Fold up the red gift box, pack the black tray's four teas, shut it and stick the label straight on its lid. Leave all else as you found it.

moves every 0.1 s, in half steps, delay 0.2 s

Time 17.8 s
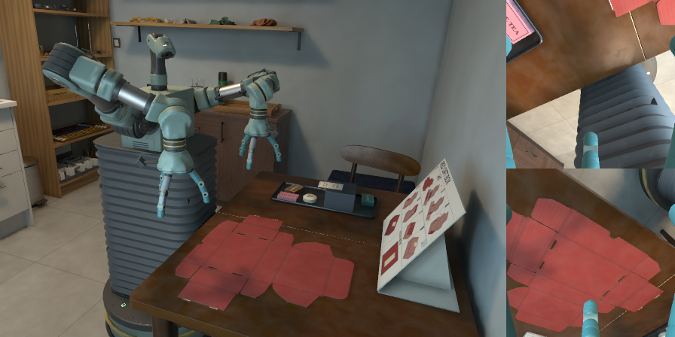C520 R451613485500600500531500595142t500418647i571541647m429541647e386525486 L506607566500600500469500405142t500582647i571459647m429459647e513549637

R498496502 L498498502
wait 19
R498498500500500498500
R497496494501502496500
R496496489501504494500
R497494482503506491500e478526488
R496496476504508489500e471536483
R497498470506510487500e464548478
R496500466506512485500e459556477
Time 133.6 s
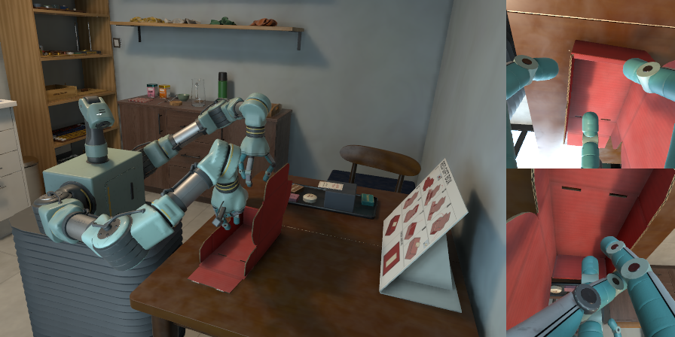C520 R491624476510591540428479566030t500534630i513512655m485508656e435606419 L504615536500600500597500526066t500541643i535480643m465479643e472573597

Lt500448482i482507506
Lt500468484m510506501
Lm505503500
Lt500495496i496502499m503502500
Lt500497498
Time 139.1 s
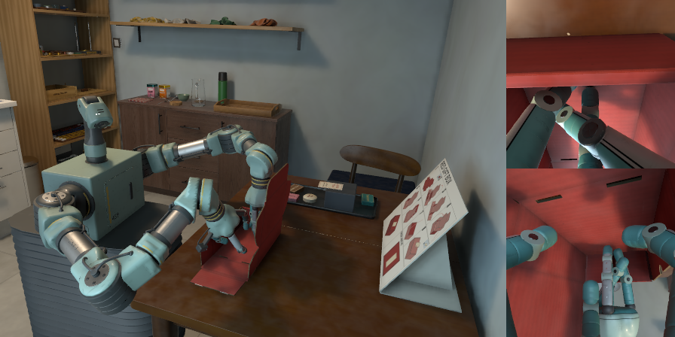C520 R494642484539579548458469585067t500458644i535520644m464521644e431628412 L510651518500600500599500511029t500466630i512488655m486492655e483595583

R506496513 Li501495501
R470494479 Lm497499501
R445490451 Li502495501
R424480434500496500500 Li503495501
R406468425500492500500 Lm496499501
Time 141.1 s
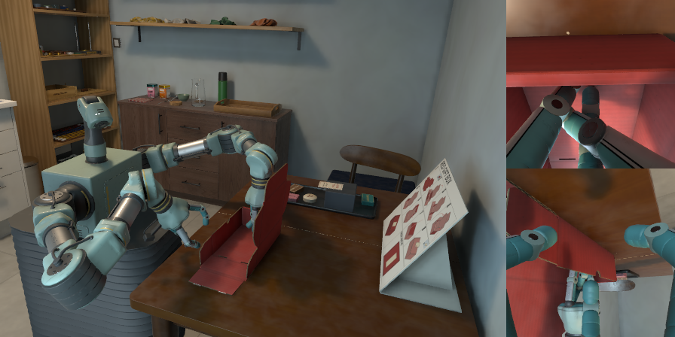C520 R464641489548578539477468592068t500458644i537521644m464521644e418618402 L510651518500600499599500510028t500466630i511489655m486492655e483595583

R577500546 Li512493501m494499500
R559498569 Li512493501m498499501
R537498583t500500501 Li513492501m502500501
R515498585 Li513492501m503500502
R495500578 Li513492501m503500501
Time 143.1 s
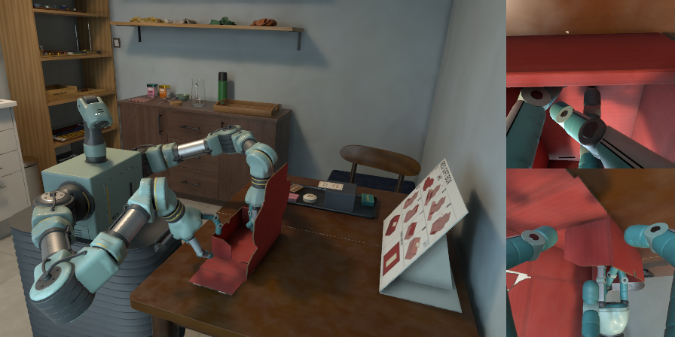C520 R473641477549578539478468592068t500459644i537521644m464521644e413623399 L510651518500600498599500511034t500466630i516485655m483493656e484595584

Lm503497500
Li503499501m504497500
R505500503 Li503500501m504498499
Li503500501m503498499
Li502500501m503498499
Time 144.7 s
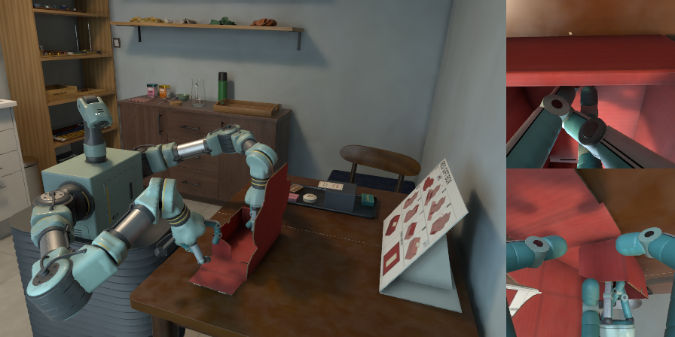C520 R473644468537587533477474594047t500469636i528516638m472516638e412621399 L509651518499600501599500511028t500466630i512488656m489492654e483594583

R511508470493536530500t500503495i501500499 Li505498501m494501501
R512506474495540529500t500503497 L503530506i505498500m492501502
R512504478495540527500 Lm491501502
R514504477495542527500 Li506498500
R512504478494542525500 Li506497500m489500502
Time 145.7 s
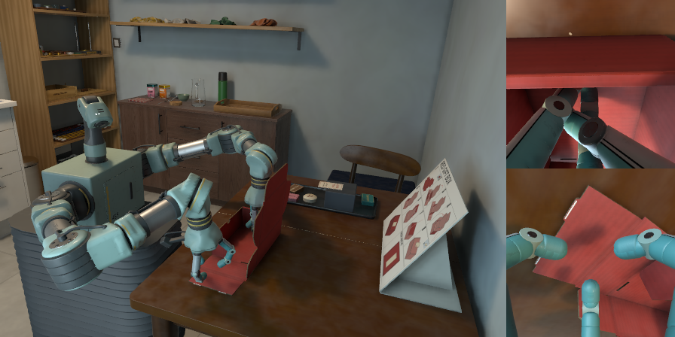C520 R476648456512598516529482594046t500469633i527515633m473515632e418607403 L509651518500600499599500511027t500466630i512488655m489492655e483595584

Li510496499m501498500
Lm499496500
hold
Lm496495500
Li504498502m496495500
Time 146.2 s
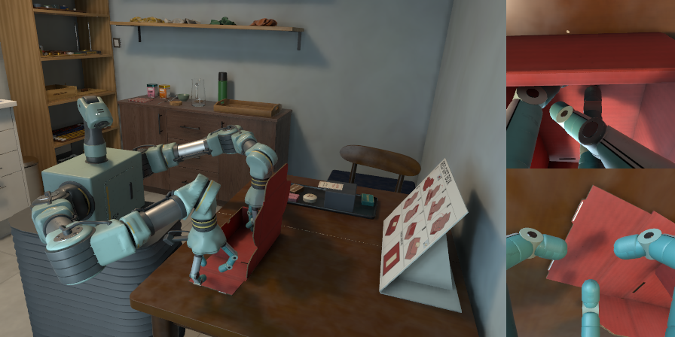C520 R477648453506599513540485590046t500469633i527515633m473515632e419605405 L510651517500600499599500510032t500466630i518485653m487495655e484595583

Li503499502m495495500
R501498504 Li503499503m495494500
Li503500503
Li503500502m496494499
Li503500502m497494499
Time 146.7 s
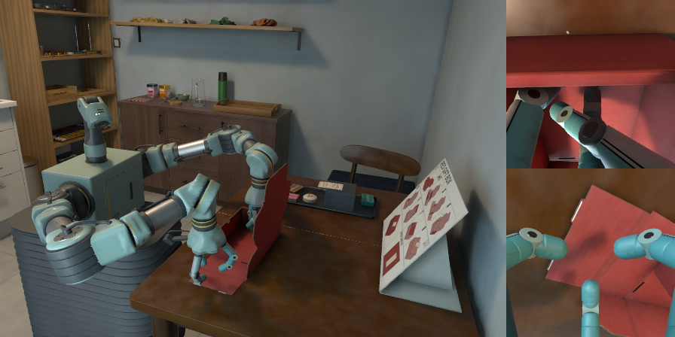C520 R477648453506599513540485590046t500469633i527515633m473515632e419605405 L510651518500600499599500511032t500466630i517485654m486494655e484595584

Li503500502m495492500
Li503500502m499496500
Li503501502m497499502
Lm502503501
R506516499496498503500 Li505500501m502504501
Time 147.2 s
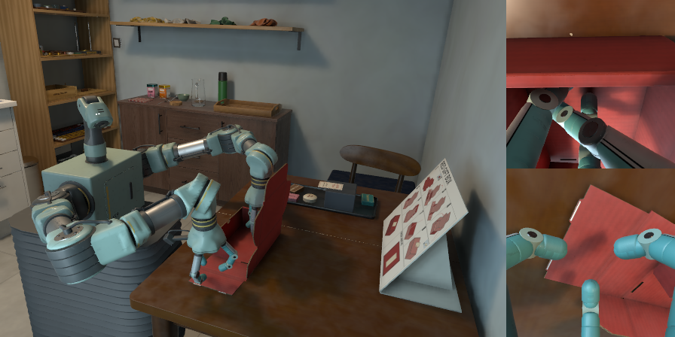C520 R477648454506599513540485590046t500469633i527515633m473515632e419605405 L509651518499600500599501511034t500466630i513487655m481487654e483594583

R511540494492496503500 Li506498501
R513552494492494503500 Li505498501m500504500
R511550496494496503500 Li503498501m500505500
R509534503 Li504498501m500506500
R508518511 Lm500506500
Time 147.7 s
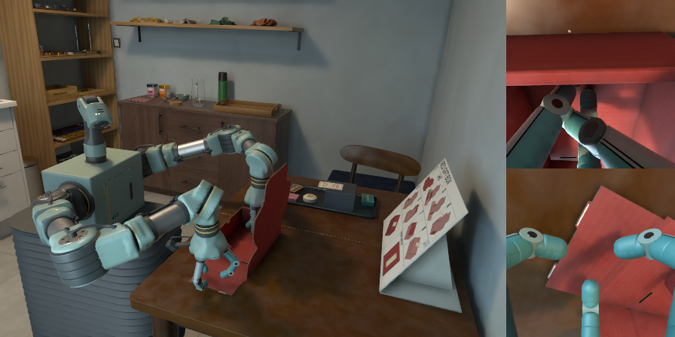C520 R478654453504599511539489592046t500469633i527515633m473515632e421607406 L509651518500600499599501510032t500466630i514488656m484488655e484595584

R507506517 Li505497501m500507500
R507502519502500500500 Li505496501m500508499
R507498515510500496500i500501500 Lm498507499
R504494510519500493500 Lm501509498
R503492506527500489500 Li505495500m499509499
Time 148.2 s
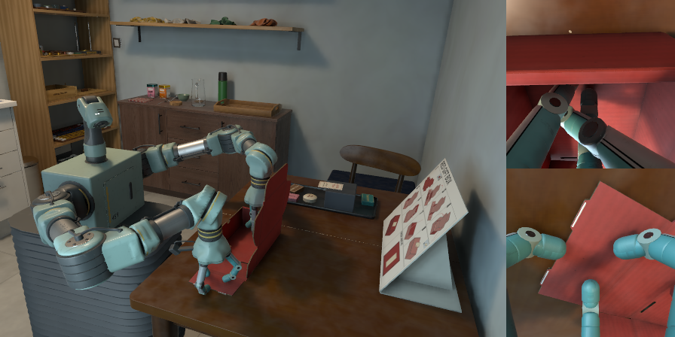C520 R480656454504599510538489592047t500467632i527515633m473515632e423609407 L509651518500600499599501510031t500466630i514488656m485489656e483595583

R503492504531500489500t500504500
R500488502534500486500t500505500 Li505496500
R500486502538500485500t500506499 Li503497500m498501500
R500482500540498483500t500507499 Li504495500m499500500
R500478502542498483500 Li505495500
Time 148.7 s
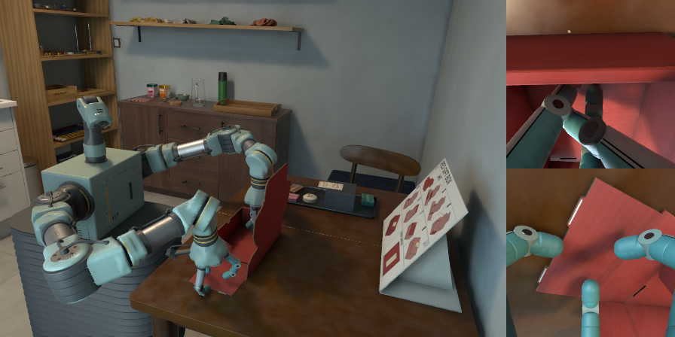C520 R480655454510597524537474589048t500465633i527516633m473515632e418614403 L509651518500600500599500510028t500466630i514488656m486497655e483595583

R501472504542500483500t500508498 Li505495499m498498501
R501464506538500485500t500509498
R504456513534500486500t500510497 Li507494499m498497501
R508452521530498487500 Li505495499m499497500
R511452531527498489500t500510497 Lm499497500
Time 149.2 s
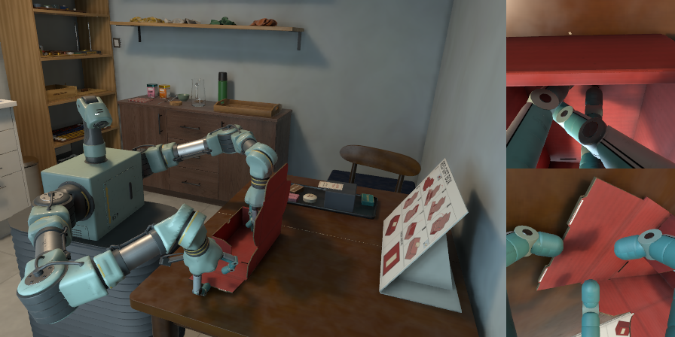C520 R480650454520585549533447578048t500465634i527516633m473515632e409621397 L509651518500600500599500511031t500466630i515486655m485495655e483595583

R512454536521500492500 Lm498497501
R515458542t500504499 Li501495501m494495502
R518464544502500500500t500496501 Li500495502m494495502
R512484532494500501500t500494502 Li500496502
R504508513490500504500t500494502 Li500496502m492493502
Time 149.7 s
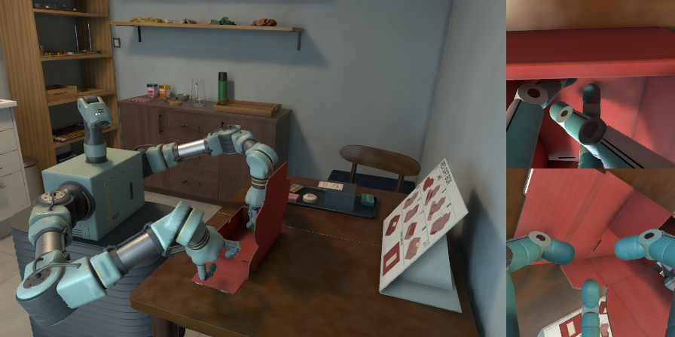C520 R482641460525576561529434570041t500476631i527516633m473515632e408622396 L510651518500600499599500511028t500466630i517486653m490496654e484595584

R500534500487500504500 Li501496502m492493502
R499548494485500507500 Li501497502
R500552502485500507500 Lm494493502
R504546511485500507500
R507528517490500504500 Li504496502m495494502
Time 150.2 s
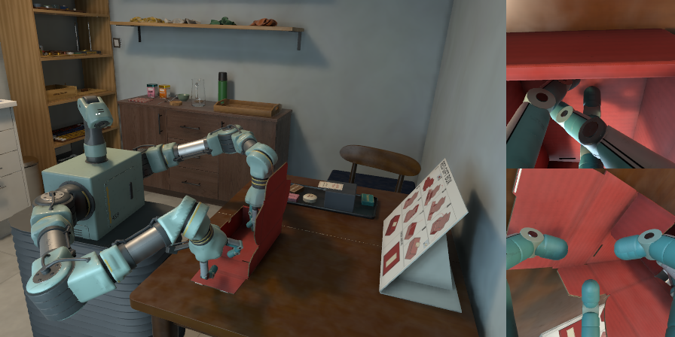C520 R483643462523580556530440574046t500469633i527516633m473515632e411621398 L510651518500600500599500511028t500466630i512487654m487494654e483595583

R508506521496500501500 Li504497502
R507480519504500499500 Lm495494502
R507458517508500497500 Li504497501m494494502
R510442525506500499500 Li505497501
R514432536498500500500 Li506497502m493494502
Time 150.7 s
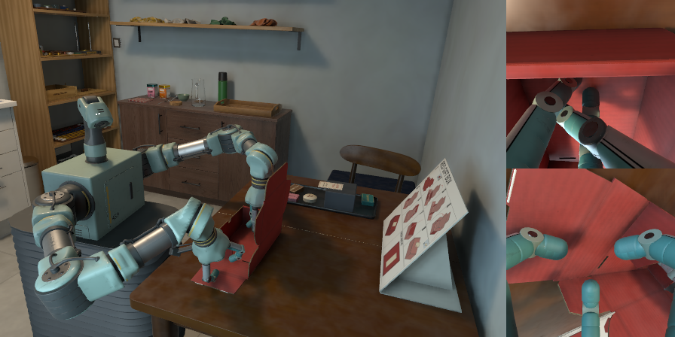C520 R484648464521583552532444577046t500469633i527516633m473515632e414621400 L510651518500600500599500511028t500466630i511488655m486492655e483594583

R521432553489500504500
R528434568477500508500
R532446582468500514500 Lm492495502
R535460585460500515500 Li507496502
R519468564459494507500
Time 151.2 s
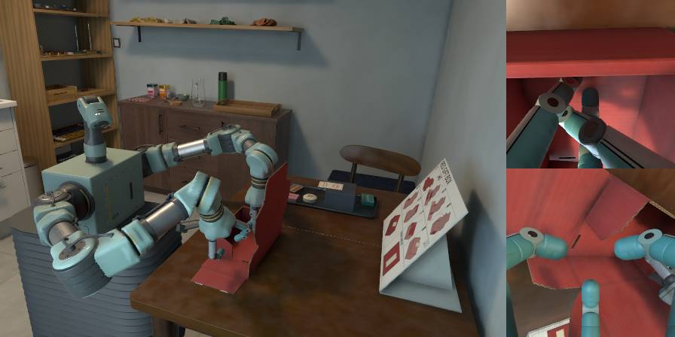C520 R487636473520586548533448579046t500469633i527516633m473515632e421612405 L510651518500600500599500511028t500466630i511488655m486492655e483594583

R499472529464486492500 Li507497502m491495502
R477468498470476479500 Li508497501
R466468479475472472500 Lm491496502
R463468472476470468500 Lm491496502
R462468470476468468500 Li509497502
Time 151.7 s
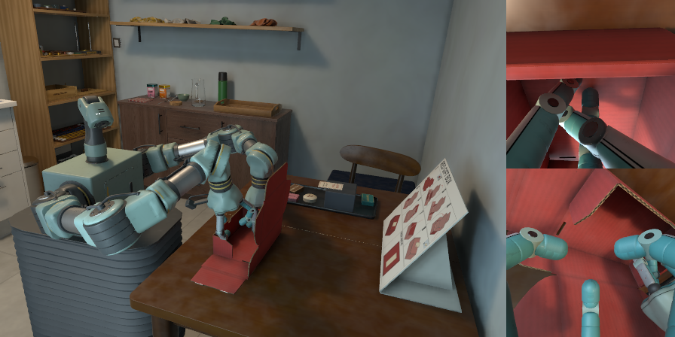C520 R489630481517594528528468590046t500469633i527516633m473515632e432597418 L510651518500600499599500511029t500466630i510488655m486491655e483595583

R457474451480474469500 Li508497502
R449484426489480469500 Lm490496502
R440498399499488470500e401558409 Li509497502
R435514383505494471500
R432542390511500470500
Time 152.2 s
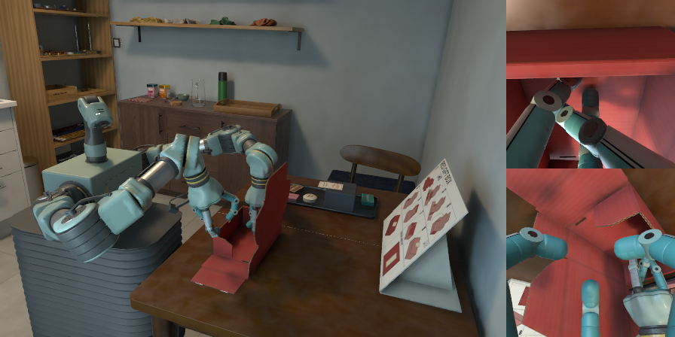C520 R481624471535592519503478598046t500469633i527516633m473515632e423596410 L510651518500600499599500511030t500466630i512488655m485491655e483595584

R431572408517504467500 Lm491497502
R443604449519500466500
R458622489520492464500 Li509496502
R476602512515488471500 Lm489497502
R489562516 Li509496502m490497502
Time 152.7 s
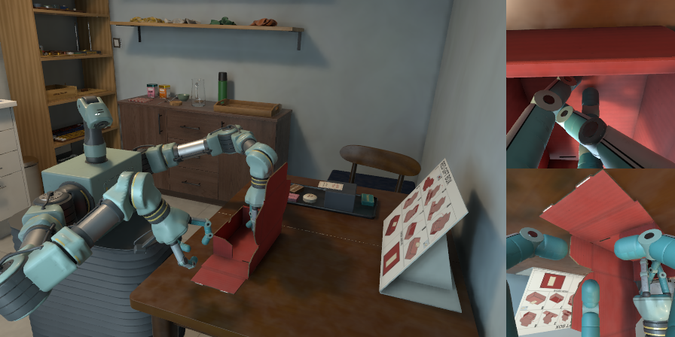C520 R469636453554580527497469595046t500469633i527516633m473515632e396616392 L510651518500600499599500511029t500466630i512488655m486492656e483595584

R496524511 Lm490498502
Li510496502m491498502
hold
Lm492499501
Lm489498502
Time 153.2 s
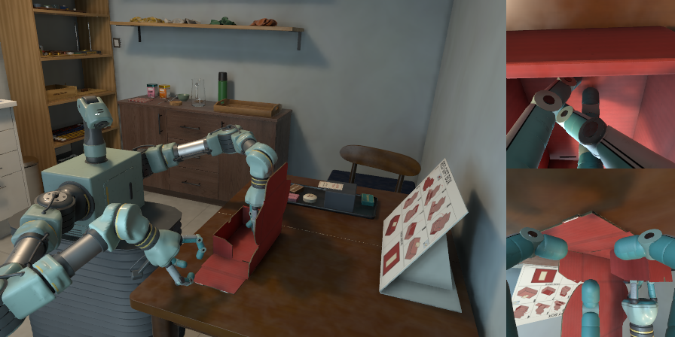C520 R466646455560572534488465593046t500469633i527516633m473515632e384627389 L510651518500600499599500511029t500466630i512488655m486492656e483595584

Li510495502m488497502
hold
R502500500 Lm487497502
hold
Lm486497502
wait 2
R512492500496486503500t500496503i506503506m494503506
R522488500495470505500t500492509i508504510m491505511 Lm485497502
R532482499491456508500t500491509i508504509m492504509
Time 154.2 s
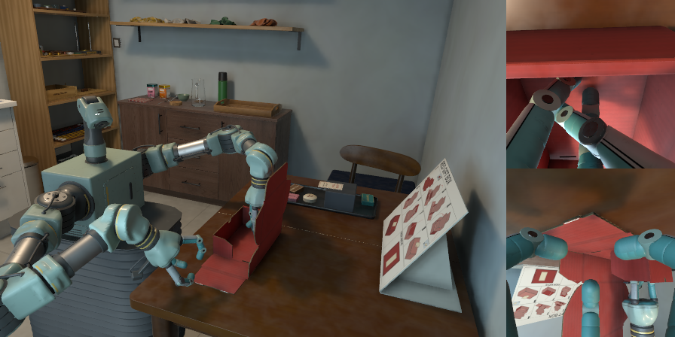C520 R467646455560572534489465593046t500469633i527516633m473515632e384627389 L510651518500600499599500511029t500466630i512488655m486492656e483595584

R536482500491452508500t500493507m496502505 Li510496502
R538480499489450508500
R538480499489450508500t500496503
R538480499489450508500t500499500
R538480499491450508500t500500499
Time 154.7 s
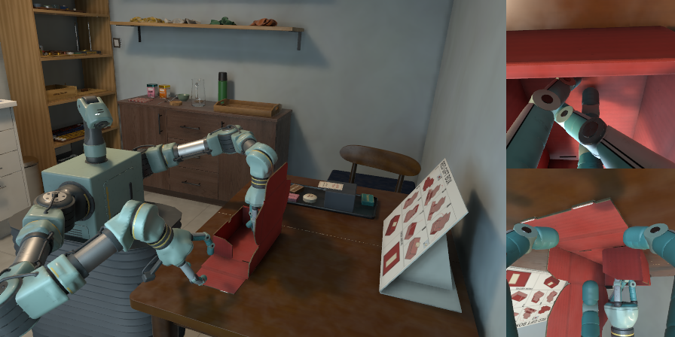C520 R472644455547576544467469589065t500460643i536520643m465520643e392627391 L510651518500600499599500511029t500466630i512488655m486492656e483595584

R540482499491450508500 Li510496503
R549484500493450507500 Lm484498502
R573490500496456503500
R598500503500462500500
R610508512506472499500 Lm484498501
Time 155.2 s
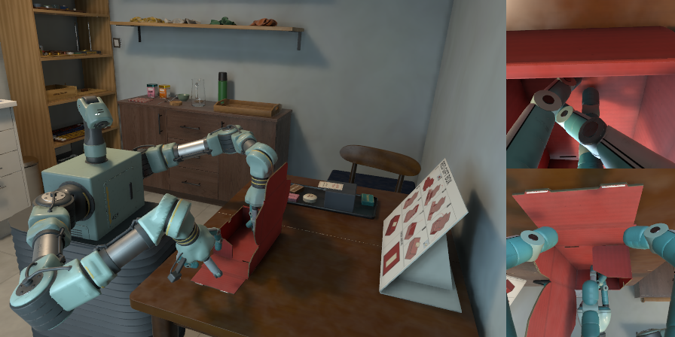C520 R479641454526581552440471575066t500459643i536520643m465520643e407624396 L510651518500600499599500511029t500466630i511488655m485492656e483595584

R605512522508480499500 Li512495502
R584512542508490499500 Lm485498501
R559508561504500497500t500501500i498499500m502499500 Lm486498501
R527506574502512498500t500501499i499500499m501500499 Lm489498500
R500502581500524498500 Li512495503m488496500
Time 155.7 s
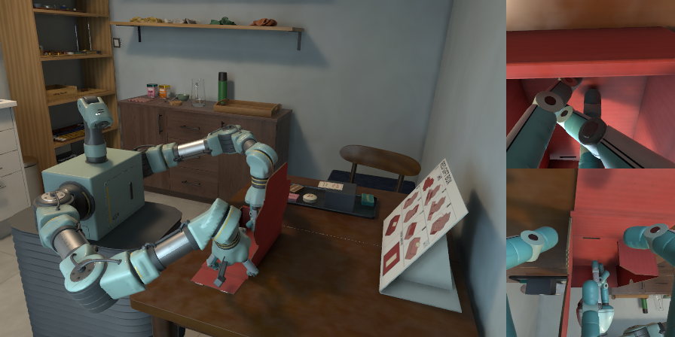C520 R496641456515580558427469561066t500459643i536520643m465520643e426624408 L510651518500600499599500511031t500466630i511488655m482492656e483595584

R471502580500536500500i500500499 Lm490497500
R455500581500544500500 Lm488496500
R460500588502548500500 Lm490496499
R478500599502548500500t500500501i501500501m499501501 Lm488495499
R507498602502542500500 Li512494502m487494499
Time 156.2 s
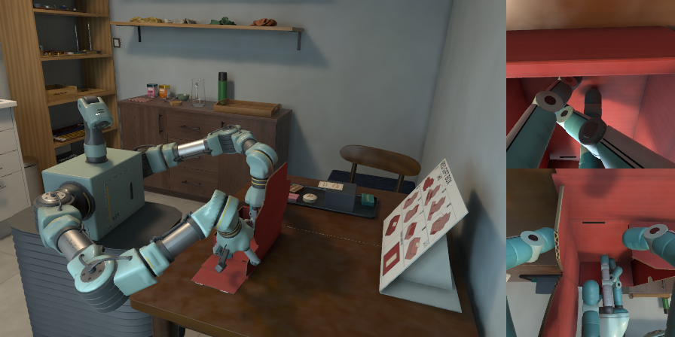C520 R499642470523579557434470569064t500460642i535520642m466520642e427626409 L510651518500600500599500511031t500466630i512488655m482493656e483595583

R531498600500536500500t500501501 Lm490495500
R548498589500530500500t500501501i500501501
R552498576502524500500t500504499i498500500m502499500 Lm498498501
R532494545502512500500t500507497i493498498m506496498 Lm500498501
R504490511500502500500t500511495i488494496m512493496 Li513494503m501498501
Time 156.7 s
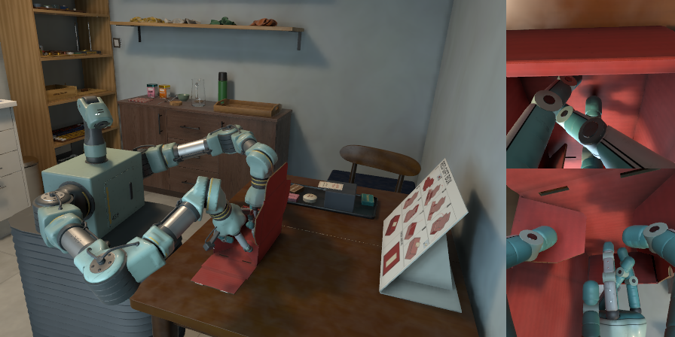C520 R498642488539579547457470585067t500458643i536519643m465521643e433623414 L510651518500600500599500511037t500466630i512488655m474489655e483595583

R478478479500494500500t500516493i480489492m520488492 Lm502499501
R465464459500490500500t500518492i477487489m523486489 Lm503499501
R463456452498488500500t500514493i482490490m518489490 Lm504499501
R465454447496486503500i489494488m511494488 Li512494502m504499500
R455468429493488505500t500500498i500500494m500500494 Lm504499500
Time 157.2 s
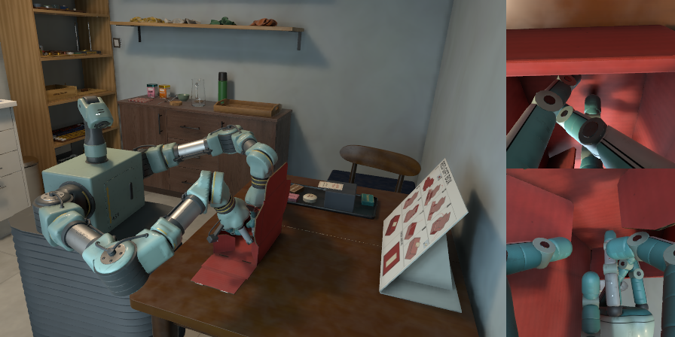C520 R501641493541579546462469587034t500473637i521512638m479512638e435620416 L510651518500600499599500511036t500466630i513488655m476489655e483595583

R445486406489490508500t500491500i512506501m488507501 Lm507501499
R434506390486492511500t500487501i518510506m482511506 Lm509501499
R429522384482494515500t500488502i517509506m484510506 Li511494502
R429536393479500520500 Li510494502
R435546404476506524500i505503501 Li509493502
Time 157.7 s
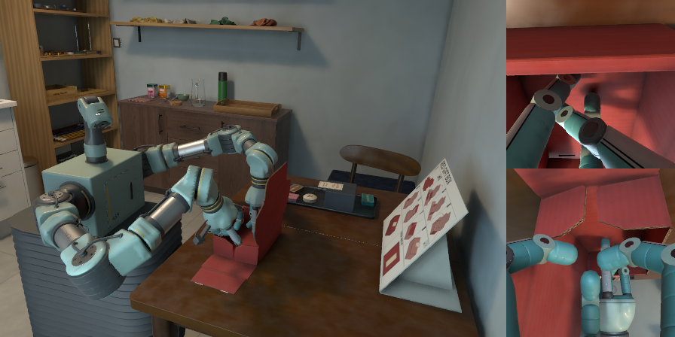C520 R492634479536581546456471585019t500478632i513508628m487508628e424616407 L510650517500600499599500511036t500466630i514488656m478489656e483595583

R451544427478518526500 Lm508500499
R471536450482528527500t500500499 Li511492502m509501499
R489524471488538524500 Li511491502m508500499
R499516484492542524500 Lm510501498
R504512489494544523500 Li511492502m508500499
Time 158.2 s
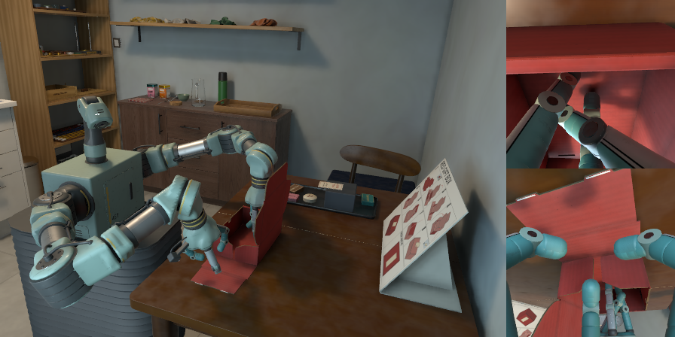C520 R479643458524592532465478591046t500469633i527515633m474516633e413614400 L510650517500600498599500511035t500466630i514488656m479490657e483595584

R507510491494546523500 Li511492502m509501498
R507508493494546521500 Lm510501498
R507508493494546521500 Li511491502m511501498
R507508493494546521500
R509508492496544521500 Lm512502497
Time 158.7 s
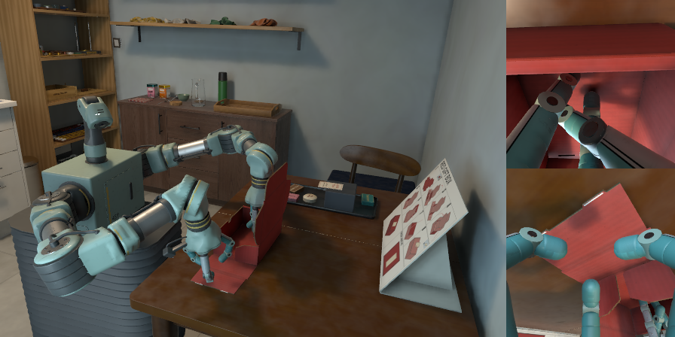C520 R479646455517596521497479598046t500469633i527515633m474516633e415608402 L510650517500600499599500511035t500466630i514488656m479489657e483595584

R509508492496544521500 Li510492502m511502497
R509508492496542521500 Li510491502m509502497
R505506495496532515500 Li512491502m502502499
Li512491502m495501501
R502502500499508504500 Li512492502m494500502
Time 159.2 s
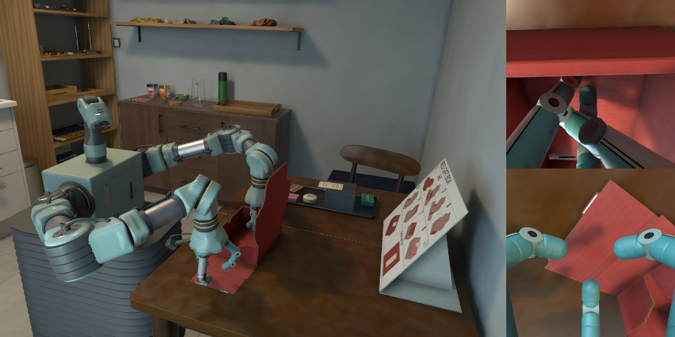C520 R480648453508599514529484594046t500469633i527515633m474516633e419603405 L510651518500600500599500511026t500466630i511488655m491491654e483595583

Lm494500502
Li513492502
R500498502 Lm497500500
R500502502 Lm495499501
R499520508496500501500 Li512492502
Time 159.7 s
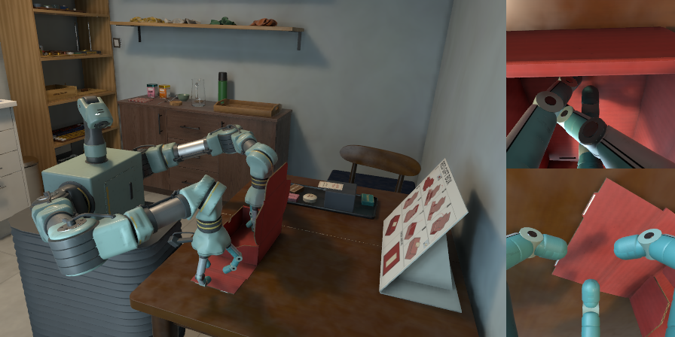C520 R480649452505599513538486592046t500469633i527515633m474516633e420602406 L510651518500600500599500511027t500466630i511488655m488493655e483594583

R500542512494500501500 Li512492502
R500550514 Lm495499501
R502544510496500503500 Li514491503m495500501
R504526511 Li515490503m494500501
R507512515 Lm493499501
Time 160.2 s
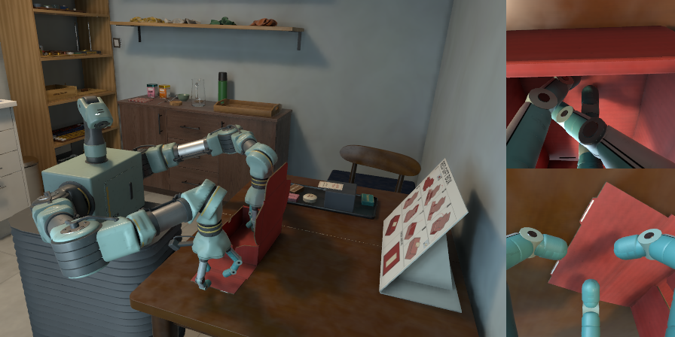C520 R480653454505599511538488592046t500469633i527515633m474516633e421604407 L510651518500600500599500511028t500466630i513487654m489493655e483595583

R507502517500500500500 Li514491503
R507500519504500497500 Lm491499501
R504496513511500494500
R504494510521498492500 Li513491503m491499502
R501492506527498489500t500504500 Lm492498502
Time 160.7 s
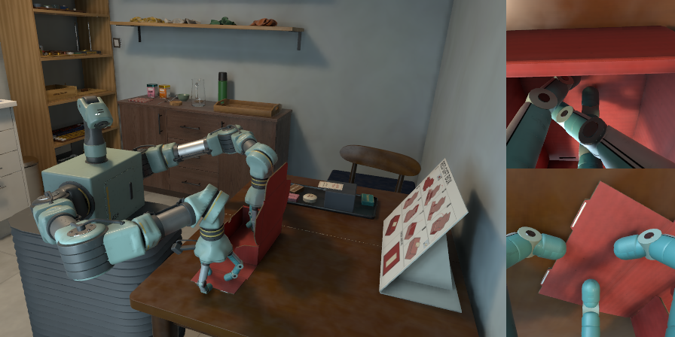C520 R481656455504599510538489592046t500468632i527515633m474516633e423605408 L510651518500600500599500511028t500466630i513488654m488493654e483595583

R501490504531500489500t500505500 Lm492498502
R500486502536500486500t500506500 Li512492503m493498502
R500484502540500485500t500507499 Li511492503m495499501
R500480500544500484500 Li509493502m494499501
R500476502544500482500t500508498 Li510492502
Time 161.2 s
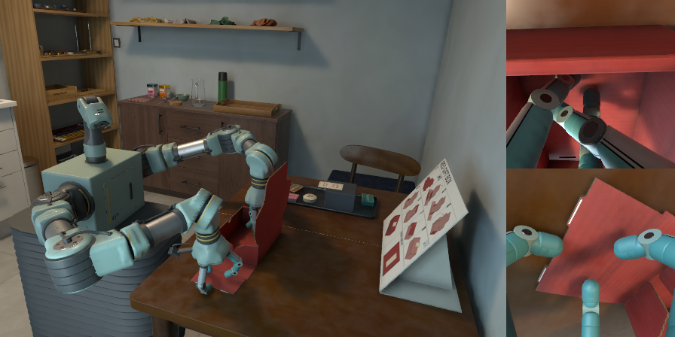C520 R481654456511596525536473589048t500465634i527515633m474516633e418610403 L510651518500600500599500511030t500466630i513488655m485492655e483595583

R501470504540500483500t500509497
R501462508536498486500t500510497 Lm496499501
R505454515532498486500 Lm497499501
R508450525531498489500t500511496
R512450534525500490500
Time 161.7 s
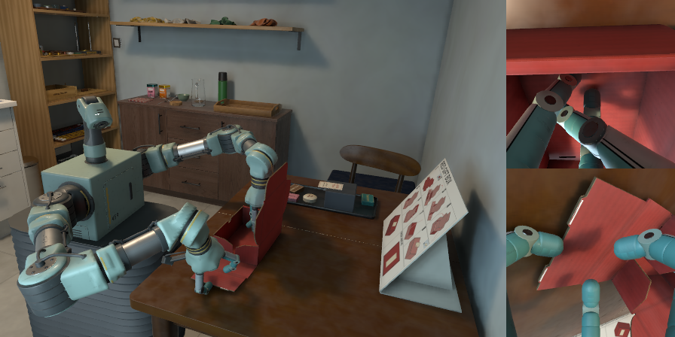C520 R481650455520585548532448579048t500465634i527515633m474516633e408617397 L510651518500600500599500511030t500466630i513488655m484493655e483595583

R515456542519500493500
R518462548510500496500t500503501 Lm497498501
R518472548500500500500t500499503
R512494532494500503500t500497503 Li511492502
R504518513490500504500t500496504
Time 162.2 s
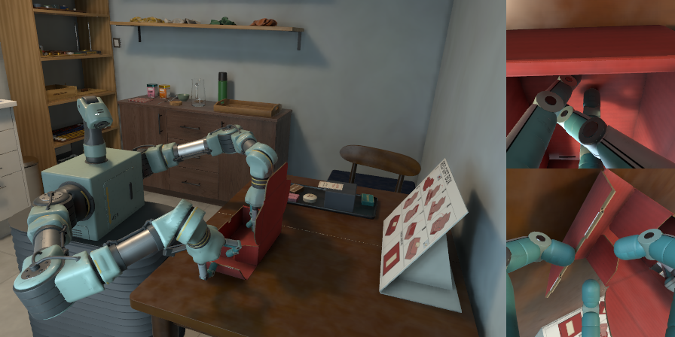C520 R483641460525576560528435570041t500477629i527515633m474516633e408618397 L510651518500600499599500511031t500466630i512488655m484492656e483595584

R500542502487500506500t500494504
R500556500485500507500t500492505 Lm498499500
R504560510485500509500t500489507
R507556519487498506500t500488508
R508522521t500494502 Lm499498501
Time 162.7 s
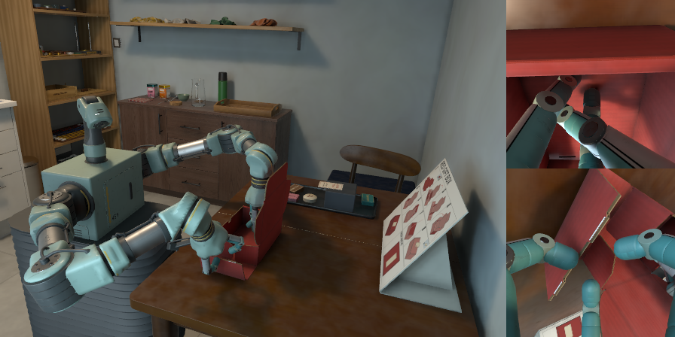C520 R484642462523580555530440574040t500477628i527515633m474516633e412616399 L510651518500600499599500511030t500466630i513488655m484493656e483595583

R507496519498500500500
R507470517506500497500t500502498
R507450519508500497500t500504498 Lm497497501
R511438529504500497500t500505498 Lm497497501
R515432542496500501500t500504498 Lm498498500
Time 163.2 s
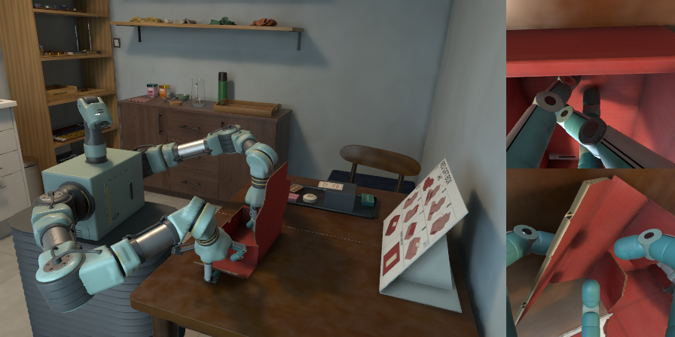C520 R485648466521583552531444577049t500465635i527515633m474516633e415617400 L510651518500600499599500511030t500466630i512487655m484492656e483595583

R524432559485500507500 Lm497497500
R529436574475500510500t500503498
R533448586464500514500 Li511492502m498498500
R531462584458500513500t500503499 Lm499498500
R513470555460492503500 Lm500499500
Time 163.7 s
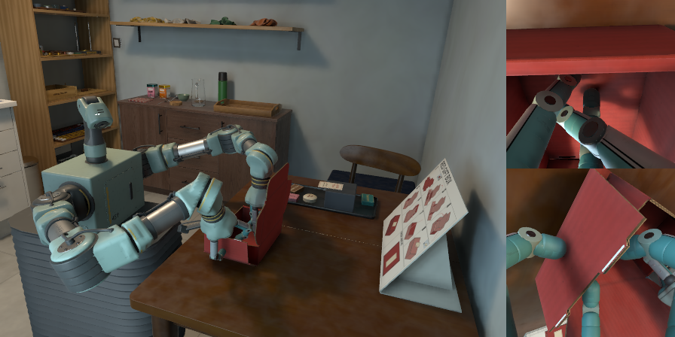C520 R488636473520585549532448579046t500468633i527515633m474516633e423607407 L510651518500600500599500511031t500466630i513488656m484492655e483595583

R491472520467484487500
R474470490474474476500
R465468476475470470500 Li512493502m501499500
R463468472476468468500
R462468468476470468500t500499500 Lm501499500
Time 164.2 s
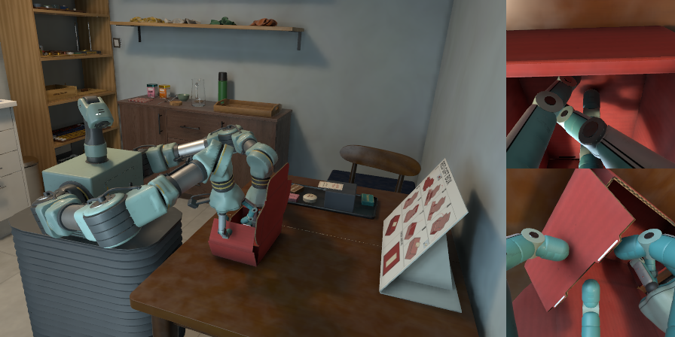C520 R490630482518594528526468591045t500471632i527515633m474516633e431594419 L510651518500600500599500511031t500466630i512487655m483492655e483594583

R454478445482476469500
R448488420491482469500 Lm502499500
R439504393501490471500t500499501
R435518383509496472500
R431550394515502469500
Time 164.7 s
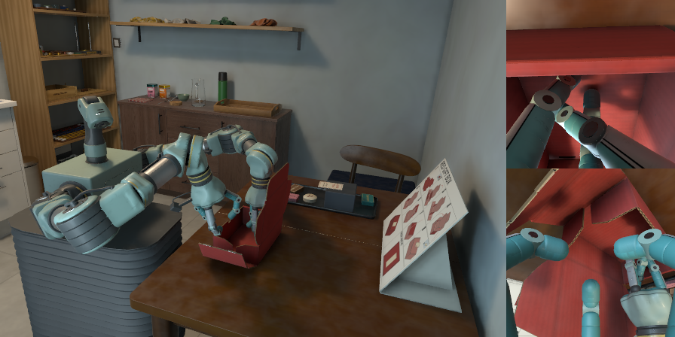C520 R482624473534592519503479598045t500470632i527515633m474516633e421593410 L510651518500600500599500511031t500466630i513488655m483492655e483595583

R433582418517504467500 Lm502499500
R447610462518498464500 Lm503498500
R463618498518490464500
R479590518514488473500 Lm502498500
Li510492502
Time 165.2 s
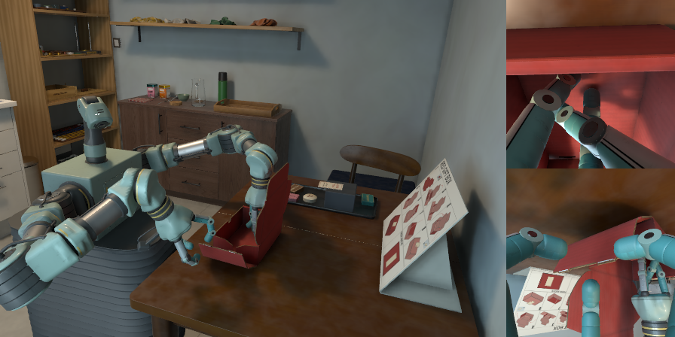C520 R470635454553580527497470595046t500469633i527515633m474516633e394613392 L510651518500600500599500511030t500466630i513488655m484492655e483595583

R495518509
hold
hold
hold
R518500523503492495500t500497502i503502502m497501502
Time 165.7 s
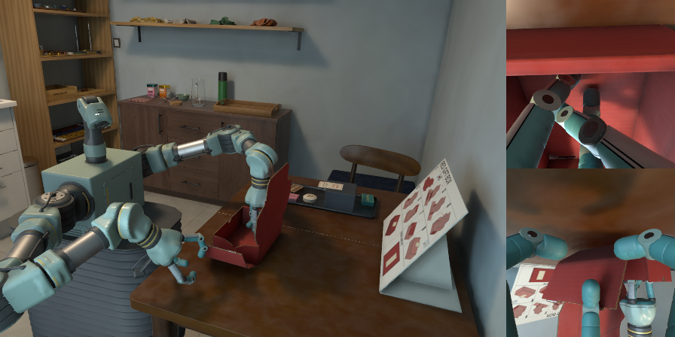C520 R467646457560572535488465593046t500469633i527515633m474516633e385623389 L510651518500600500599500511031t500466630i513488655m484492656e483595583

R534502545507486491500t500497503i503502504m496502504
R544496569508484486500t500496503i503502503 Lm503498500
R543488584510488486500t500498502m497502503 Li509493502
R538476591
R534472590505500493500 Li509493502
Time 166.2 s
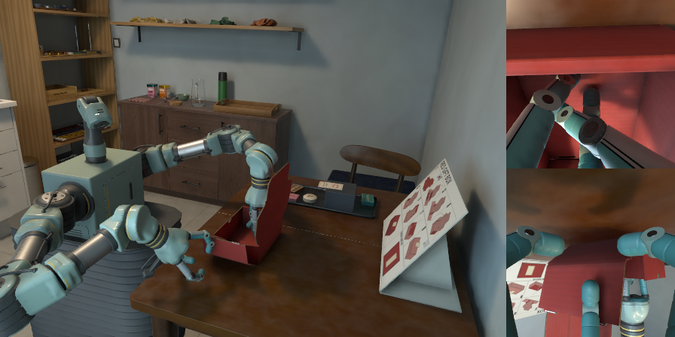C520 R472646463561568541480463591053t500466636i530517636m470517636e389625390 L510651518500600500599500511030t500466630i513487655m485492656e483595583

R532470578 Lm504499499
R528474566m500501500
R523482553
R522488543t500501499i499500499m501501499 Lm502498500
R519498539498500502500m501501498 Lm500498500
